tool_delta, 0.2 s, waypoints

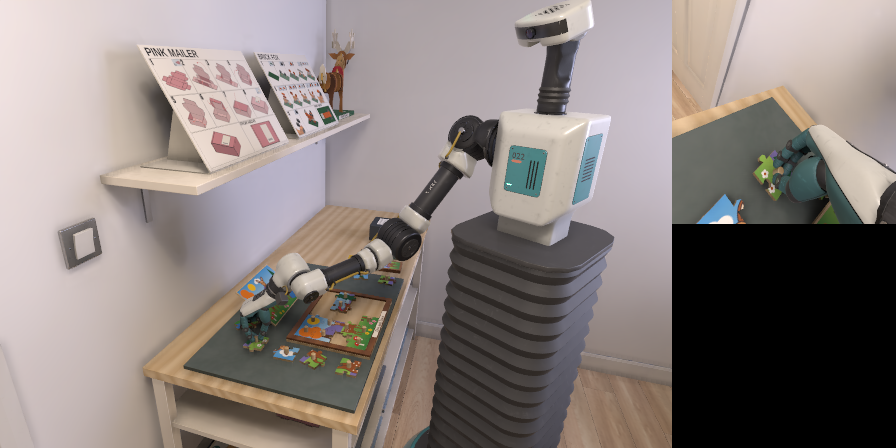R -209 696 958, 0 100 0, -100 0 0, 4, tips 15 36 124, 24 55 126, 6 53 126, -10 40 61, -21 40 56. Base. Camera 742, 0 36 93, 100 -1 0

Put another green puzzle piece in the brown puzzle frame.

R485440464500500490496t501507498i499496499m500497498r500501498l500500499 B500500500
